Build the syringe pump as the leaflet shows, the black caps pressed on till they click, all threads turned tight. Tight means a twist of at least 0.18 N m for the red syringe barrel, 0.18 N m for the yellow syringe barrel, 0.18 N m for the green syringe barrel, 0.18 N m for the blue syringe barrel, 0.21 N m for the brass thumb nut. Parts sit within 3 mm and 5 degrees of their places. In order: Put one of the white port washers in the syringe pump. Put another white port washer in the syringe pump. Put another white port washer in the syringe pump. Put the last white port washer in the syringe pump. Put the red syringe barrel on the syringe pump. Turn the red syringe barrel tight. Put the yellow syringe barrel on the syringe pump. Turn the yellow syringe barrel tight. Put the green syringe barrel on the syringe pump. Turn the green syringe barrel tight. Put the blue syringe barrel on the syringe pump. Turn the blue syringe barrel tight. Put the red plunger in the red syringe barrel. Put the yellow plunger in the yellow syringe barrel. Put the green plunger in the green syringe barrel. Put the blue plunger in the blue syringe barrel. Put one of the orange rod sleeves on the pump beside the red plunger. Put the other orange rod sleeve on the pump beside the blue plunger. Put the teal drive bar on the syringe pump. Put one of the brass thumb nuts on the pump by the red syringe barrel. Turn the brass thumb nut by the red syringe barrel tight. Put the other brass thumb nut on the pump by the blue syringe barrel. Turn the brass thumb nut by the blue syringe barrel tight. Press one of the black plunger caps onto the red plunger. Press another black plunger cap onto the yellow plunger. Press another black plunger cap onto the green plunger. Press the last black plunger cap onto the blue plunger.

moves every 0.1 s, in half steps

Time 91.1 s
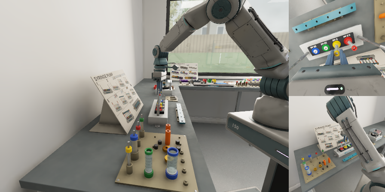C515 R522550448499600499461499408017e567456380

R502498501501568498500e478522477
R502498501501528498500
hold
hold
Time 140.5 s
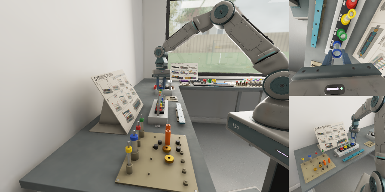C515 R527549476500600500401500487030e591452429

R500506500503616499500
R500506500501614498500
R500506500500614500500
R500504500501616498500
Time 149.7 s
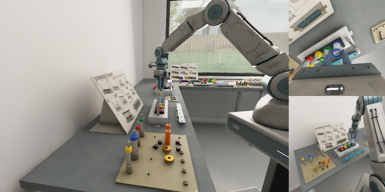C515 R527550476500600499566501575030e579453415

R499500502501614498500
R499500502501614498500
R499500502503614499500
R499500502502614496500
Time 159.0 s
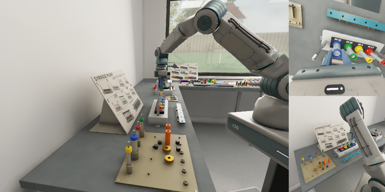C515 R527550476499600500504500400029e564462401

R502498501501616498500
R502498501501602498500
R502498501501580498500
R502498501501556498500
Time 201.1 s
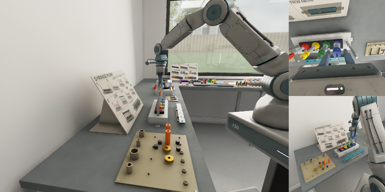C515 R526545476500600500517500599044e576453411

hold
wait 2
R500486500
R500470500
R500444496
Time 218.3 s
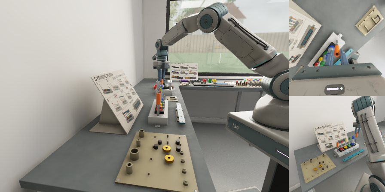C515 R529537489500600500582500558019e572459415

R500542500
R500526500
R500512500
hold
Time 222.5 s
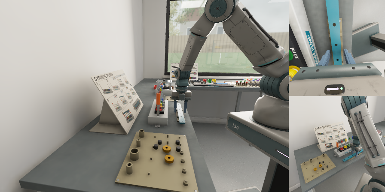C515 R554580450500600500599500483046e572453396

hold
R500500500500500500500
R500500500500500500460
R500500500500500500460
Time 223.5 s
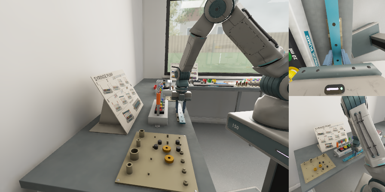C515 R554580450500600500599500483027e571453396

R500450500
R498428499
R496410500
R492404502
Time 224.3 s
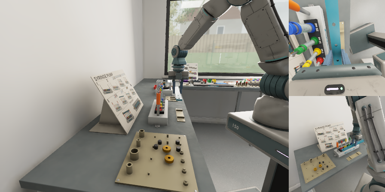C515 R547547451500600500599500483027e584442386

R434428512
R440436511e481512497
R457452508
R475470505
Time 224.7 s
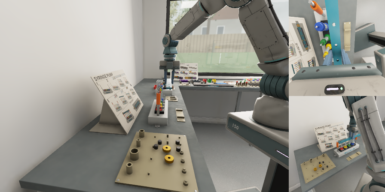C515 R535534453500600500599500483027e582444385

R490486501
hold
hold
hold
R485500503
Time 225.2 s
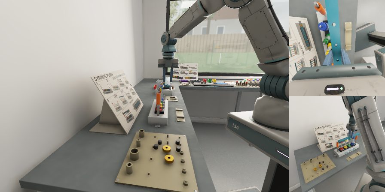C515 R534533453500600500599500483027e582444385

R469500506
R457502508
R457502508
R465506506
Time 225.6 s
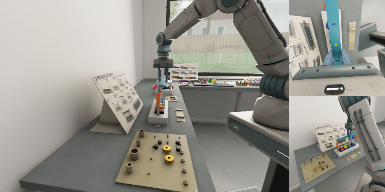C515 R526533455500600500599500483027e576448387

R478510504
R490512501
R498510499
R500510500
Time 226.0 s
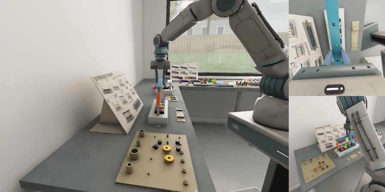C515 R523536455500600500599500483027e574450387

R500510500
R500510500
R500512500
R500514500
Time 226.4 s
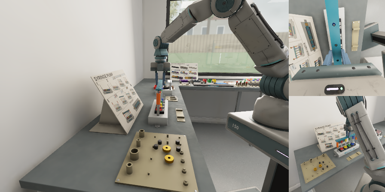C515 R523538455500600500599500483027e573451388

R500516500
R500516500
R502516501
R503510499
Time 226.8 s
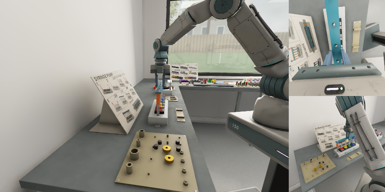C515 R523541455500600501599500483027e572452388

hold
hold
R501502498
R501496498
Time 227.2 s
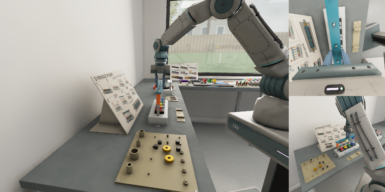C515 R523541455500600501599500483027e572451388

R502494501
hold
hold
hold
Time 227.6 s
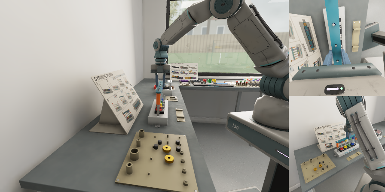C515 R524541455500600500599500483027e572451388

R500502500
R500504500
R500506500
R500506500
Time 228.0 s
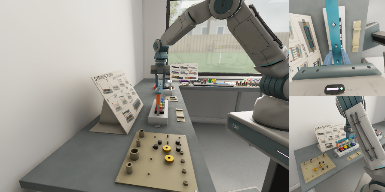C515 R523542455500600500599500483027e572452388

hold
R500502500
hold
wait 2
R500502500503500499519
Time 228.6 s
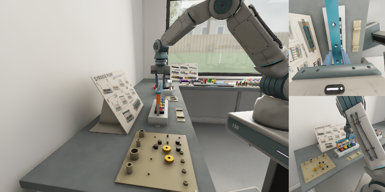C515 R524542455500600499599500483027e572452388

hold
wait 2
R500498500500500500500
hold
R500500500
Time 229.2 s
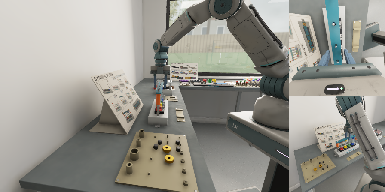C515 R523542455500600500599500483046e572452388

hold
hold
R500486500
R500470496500498500500
R500448479500494500500
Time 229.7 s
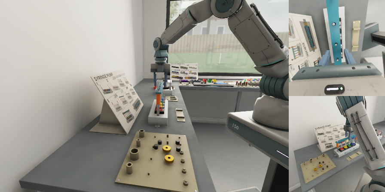C515 R523539455500600500599500483046e573451388

R499438456500488500500
R496446427500478500500
R496466407500470500500
R495486392500466500500e545470451
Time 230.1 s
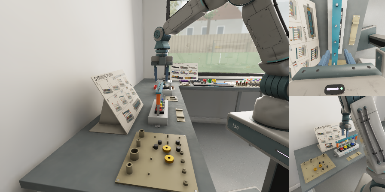C515 R523529442500600500600500497046e582444381

R495496388500464500500
R494502385498464499500
R494506390498464499500
R495518392498466499500
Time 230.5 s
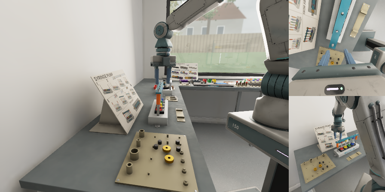C515 R522530416500600500597500526046e591439373

R495532395500468500500
R495550400500470500500
R495562409500472500500
R497570414500472500500
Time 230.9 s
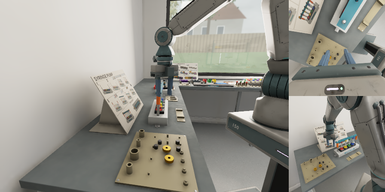C515 R521540396500600500589500545046e593439367

R497574417500474500500
R497574417500474500500
R495574417500474500500
R495574417498474499500e472528460
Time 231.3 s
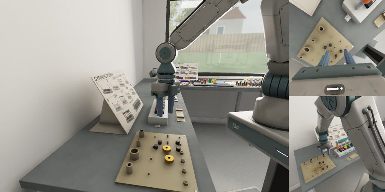C515 R520556379500600501579500561046e588443361

R496574418497474501500
R496574423499476502500
R496570432500480500500
R497554455500486500500
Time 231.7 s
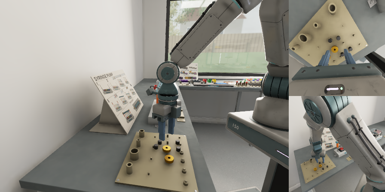C515 R519571364500600500568499573046e582449353

R499534477500492500500
R501514494
hold
hold
hold
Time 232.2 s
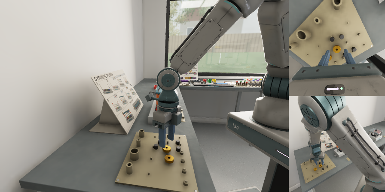C515 R519574362500600500567500575046e580452351

hold
R500516500
R501532498
R501538498
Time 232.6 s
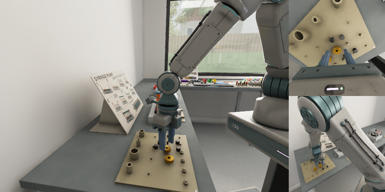C515 R519578362500600500567500574046e578453351

R500532500
R500518500
hold
hold
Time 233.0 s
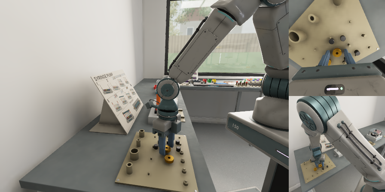C515 R519581362500600500567500575046e576455350

R502500501499500502460
R500500500500500500460
R500500500500500500460
R500500500500500500490
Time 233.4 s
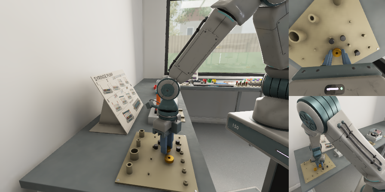C515 R519581361500600500567500575029e576455350

R499500502500500500490
R499500502500500500490
hold
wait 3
R501486503500496500500
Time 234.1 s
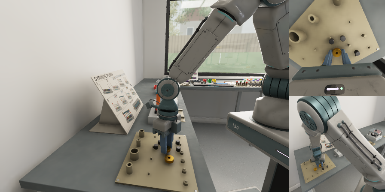C515 R519581362500600500567500575029e576455351

R501470507500488500500
R500444521500468500500
R499424531498446499500
R499410545498426499500
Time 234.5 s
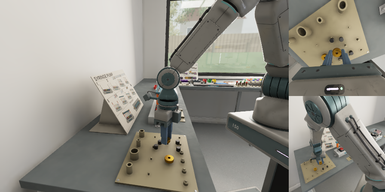C515 R519571365500600500549500587029e581449356

R498404549500416500500
R497404551500410500500
R498404554500408500500
R497406555500408500500
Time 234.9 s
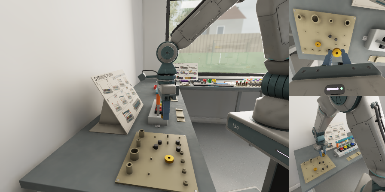C515 R519551376500600500489500599029e590440369

R497406555500408500500
R499414556498404499500
R498428558498398499500
R497454560500396500500
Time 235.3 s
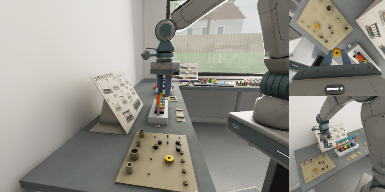C515 R518534387500600499429500571029e597436378

R496476562500394500500e502498522
R499492561500394500500
R498498563500394500500
R498500563500396500500
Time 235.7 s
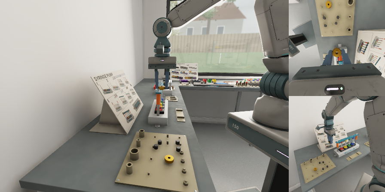C515 R518531400500600500400500504029e597436383

R496500562499396502500
R497500560499394502500
R500498559499394502500
R499500556500402500500
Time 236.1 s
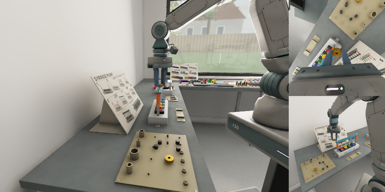C515 R518530413499600500424499435029e595437390

R499502552500412500500
R498504538500434500500e501508553
R499504522500458500500e513506568
R501500512500480500500e513504552
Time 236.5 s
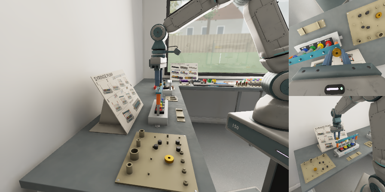C515 R517531421500600500462500407029e596438400

R501500503
R499500497
hold
R500500500
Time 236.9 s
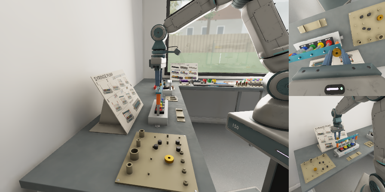C515 R517531421500600500465500406029e596438402

R499508497
R500514496
R500518496
R501514498
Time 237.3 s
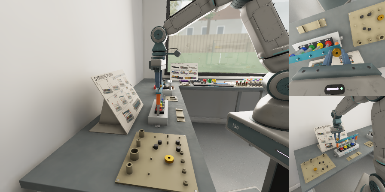C515 R517534421500600500465500406029e595439402

R500514500
R500512500
R500514500
R500512500
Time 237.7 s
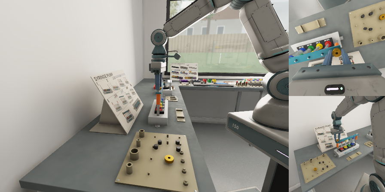C515 R517536421500600500465500406029e595439403

R500508500
hold
hold
R501504498500544500500
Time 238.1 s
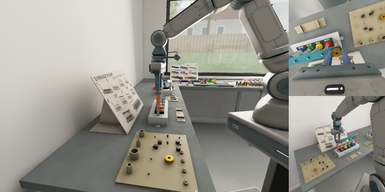C515 R517537421500600500463500407029e594439403

R501504498500588500500
R501504498500612500500
R501504498501614498500
R501504498501616498500
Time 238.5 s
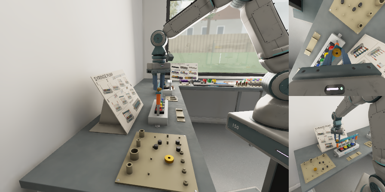C515 R517537421500600500414500449029e593439400

R501504498501616498500
R499504497501616498500
R499504497501614498500
R499504497501614498500
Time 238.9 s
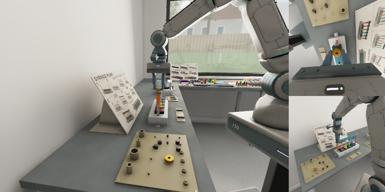C515 R517537421500600500407500536029e592439396

R499504497501616498500
R499504497501616498500
R499504497500614500500
R499504497500614500500
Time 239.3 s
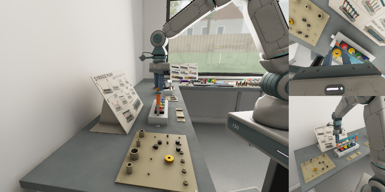C515 R517537421500600500461500592029e591439392

R499504497500616500500
R499504497501616498500
R499504497501616498500
R499504497501614498500
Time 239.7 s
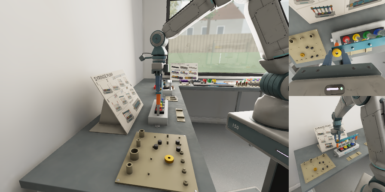C515 R517537421500600500540500592029e590439389

R499504497500614500500
R501504498500614500500
R500504500501616498500
R501504498501616498500
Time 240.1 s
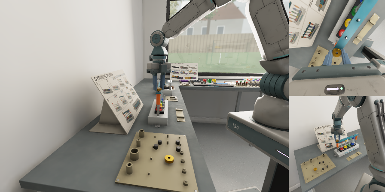C515 R517537421500600499594500535029e588440385

R501504498501616498500e488508468
R501504498501614498500
R501504498501614498500
R503504499501616498500
